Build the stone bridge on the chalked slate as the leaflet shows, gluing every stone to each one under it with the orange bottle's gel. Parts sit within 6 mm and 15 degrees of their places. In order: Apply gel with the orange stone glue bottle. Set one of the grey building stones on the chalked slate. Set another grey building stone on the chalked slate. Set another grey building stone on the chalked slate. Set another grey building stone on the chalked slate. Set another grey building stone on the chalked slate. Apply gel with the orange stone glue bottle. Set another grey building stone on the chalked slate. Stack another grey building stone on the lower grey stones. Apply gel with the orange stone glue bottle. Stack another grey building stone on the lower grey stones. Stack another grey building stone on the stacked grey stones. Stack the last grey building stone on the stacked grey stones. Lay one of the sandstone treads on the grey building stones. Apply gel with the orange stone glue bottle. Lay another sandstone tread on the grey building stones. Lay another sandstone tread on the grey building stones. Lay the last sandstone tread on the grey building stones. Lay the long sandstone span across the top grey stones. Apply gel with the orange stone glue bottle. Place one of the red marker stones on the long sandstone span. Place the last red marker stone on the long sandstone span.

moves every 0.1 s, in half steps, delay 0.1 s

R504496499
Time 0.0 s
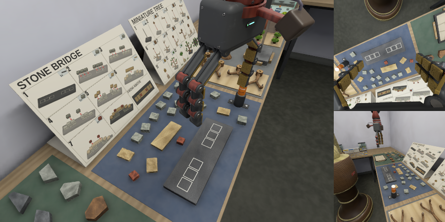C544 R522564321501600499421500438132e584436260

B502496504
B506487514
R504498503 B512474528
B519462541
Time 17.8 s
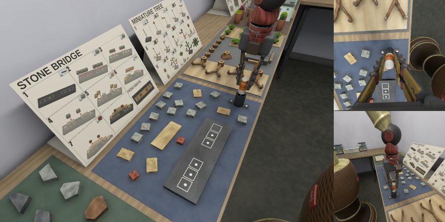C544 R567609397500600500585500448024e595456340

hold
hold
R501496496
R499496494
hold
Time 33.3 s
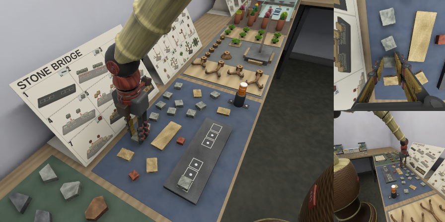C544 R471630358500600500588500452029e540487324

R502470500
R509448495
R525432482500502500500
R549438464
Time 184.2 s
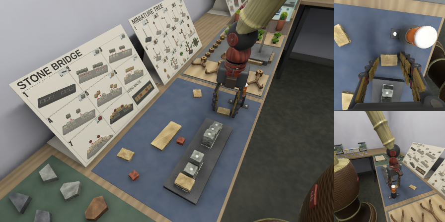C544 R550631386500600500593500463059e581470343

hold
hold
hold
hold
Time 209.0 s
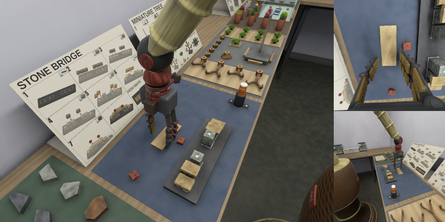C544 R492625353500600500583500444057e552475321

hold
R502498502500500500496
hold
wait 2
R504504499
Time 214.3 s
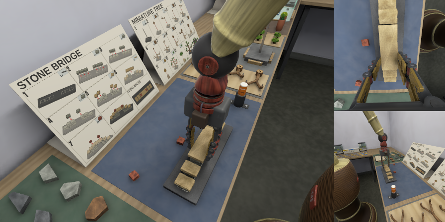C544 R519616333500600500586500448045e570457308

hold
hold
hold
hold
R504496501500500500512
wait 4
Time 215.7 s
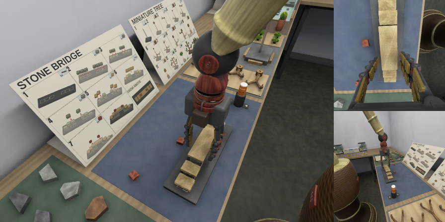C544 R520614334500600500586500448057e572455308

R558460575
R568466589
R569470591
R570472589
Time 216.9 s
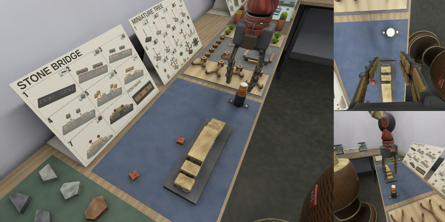C544 R559596387499600499586500448057e598449327

R545540559
R525574533503500496500
R508588512
R501574496
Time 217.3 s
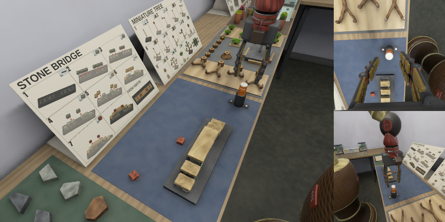C544 R567603397499600499586500448057e597454336

R499546494
R501518496
hold
R500498498
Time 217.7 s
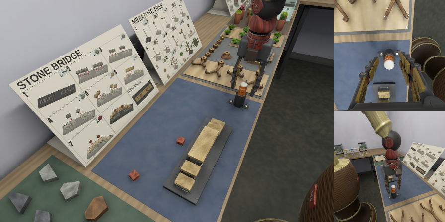C544 R567615397500600500586500448057e594460341

hold
hold
hold
R501496494
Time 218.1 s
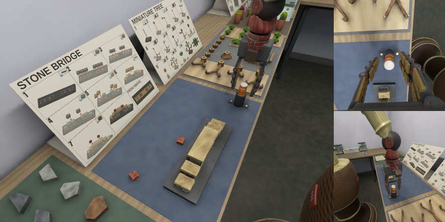C544 R567615397500600500586500448057e594461341

R499496494
hold
hold
R500496498500500500463
hold
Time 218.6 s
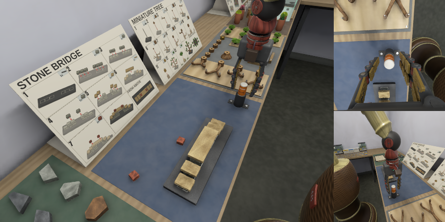C544 R566615397500600500586500448057e594461341

hold
hold
hold
hold
hold
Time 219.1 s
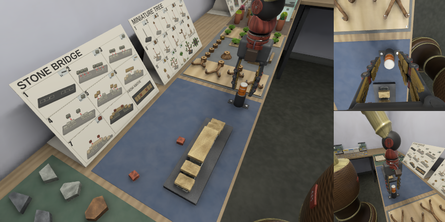C544 R566615397500600500586500448046e594460341

hold
hold
hold
hold
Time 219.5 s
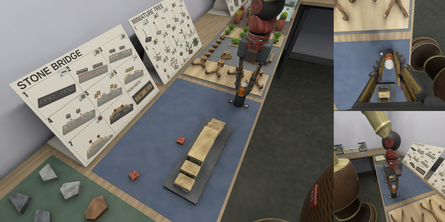C544 R566615397500600500586500448024e594460341

R503484496
R503464496
R501434496
R499408494
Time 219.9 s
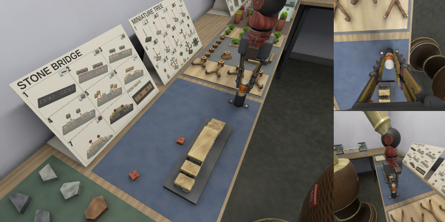C544 R567609396500600500586500448024e596457337

R484408475
R463434445
R443468421500500500500
R435488409
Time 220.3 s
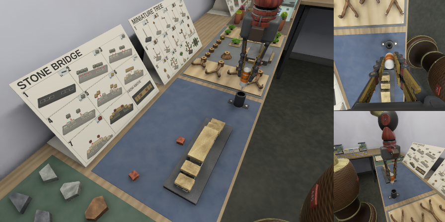C544 R562595389500600501586500448024e598449328

R433496407
R433496407
R435498405
R435498405497500504500
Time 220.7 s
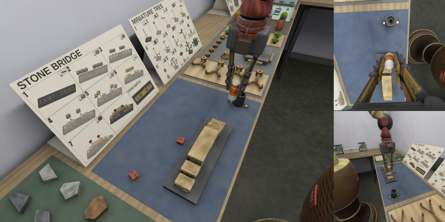C544 R546595368501600501586500448024e592446316

R435498407
R435498407
R435498407
R435498407
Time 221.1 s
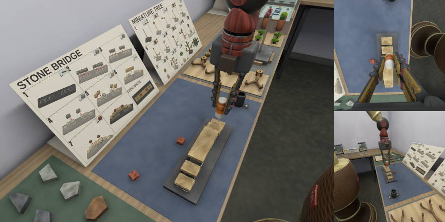C544 R534595352500600501586500448024e588445310

R437498410
R440502414
R453506431
R467508454
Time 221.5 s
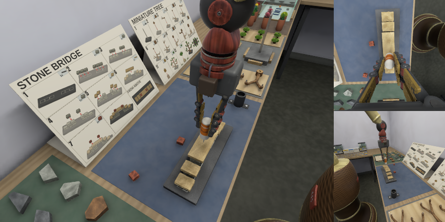C544 R519596332500600501586500448024e581446302

R484506477
hold
R502498498
hold
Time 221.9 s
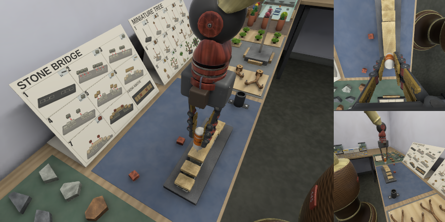C544 R517597329500600500586500448024e580447301

hold
R502498500
R504498503
R505498505
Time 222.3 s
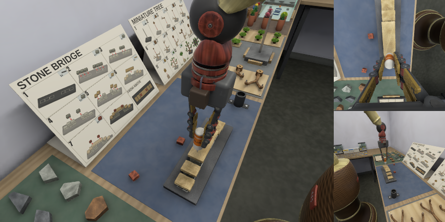C544 R517597329500600500586500448024e579447301

hold
hold
hold
R502510500
R502522500
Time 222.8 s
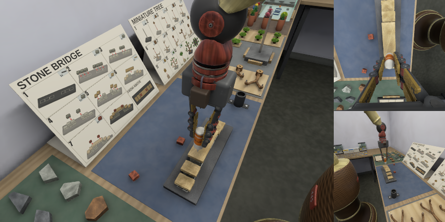C544 R517597330500600500586501448024e579447301

R502520500
R502502502
R505486505
R512474514
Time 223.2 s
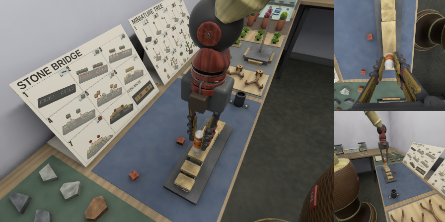C544 R517600330500600500586500448024e577449302

R528474539
R543482566
R551494582
R547504579
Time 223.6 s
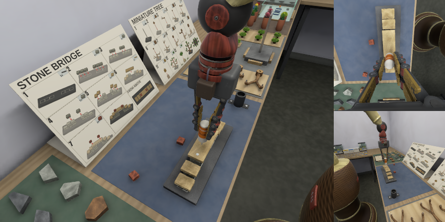C544 R522596337499600500586501448024e582447304

R533516555
R518522525
R507516507502500498500
R504502503
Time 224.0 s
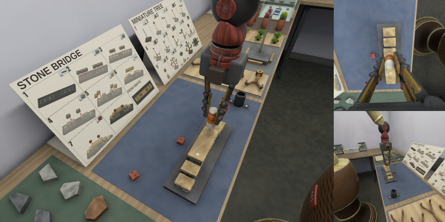C544 R529600349499600500585500448024e583448310

R510484510
R524472525
R544468552
R562472578
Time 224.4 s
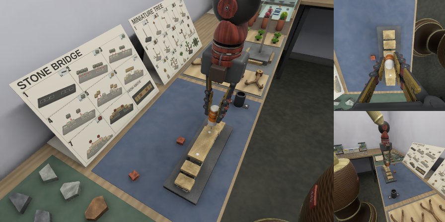C544 R532597352500600500586500448024e587447311

R572476590
R573480592
R571484592
R574484590
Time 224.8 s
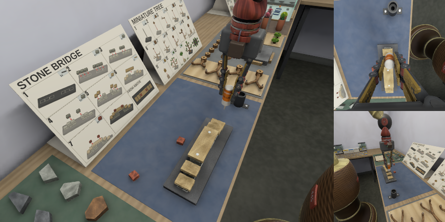C544 R544593368499600499585501448024e592446316

R574484590
R572486590
R567506583
R556530573
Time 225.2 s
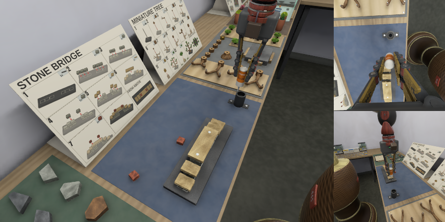C544 R561591389499600499585501448024e599447327

R535564543
R512584514
R501576496
R497552493
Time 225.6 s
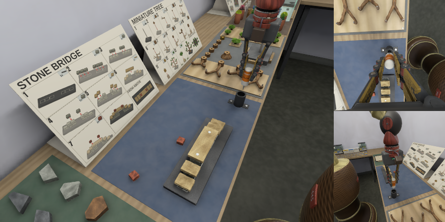C544 R567605397500600499585500448024e597456337

R499522496
R501506496
hold
hold
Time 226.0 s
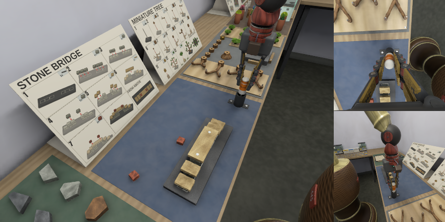C544 R567610397500600500585500448024e596457339

hold
hold
R499496496
hold
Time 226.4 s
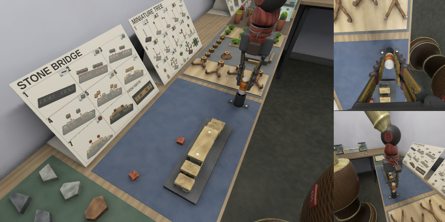C544 R567610397500600500585500448024e596457339

hold
R501496496
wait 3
R500500498
R500504498
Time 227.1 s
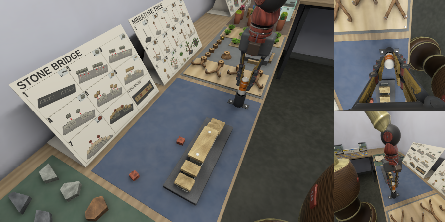C544 R566610397500600500585500448024e596457339

R500508498
R500508498
R500506498
R500506498
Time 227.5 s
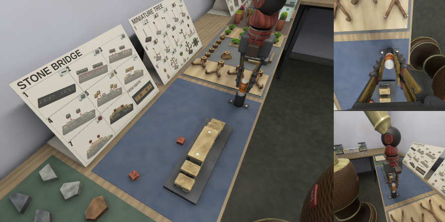C544 R566612397500600500585500448024e595459340

R501508496
R501508496
R501508496
R500506498
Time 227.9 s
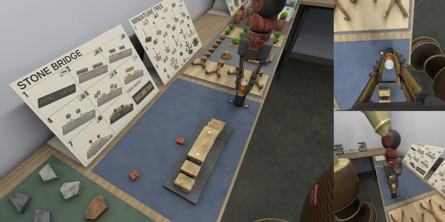C544 R566614397500600500585500448024e594460341

hold
hold
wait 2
R503498496
hold
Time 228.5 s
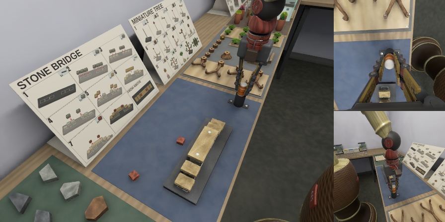C544 R566615397500600500585500448024e594460341

hold
hold
R503498496500500498513
hold
hold
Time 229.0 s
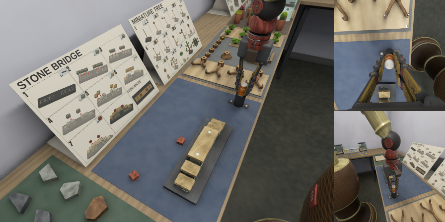C544 R567615397500600500585500448024e594460341

hold
hold
hold
hold
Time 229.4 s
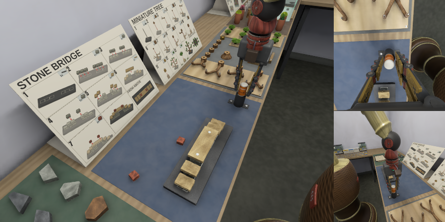C544 R567615396500600500585500448037e594461341

hold
R500486498
R500468498
R499442496
R495416493
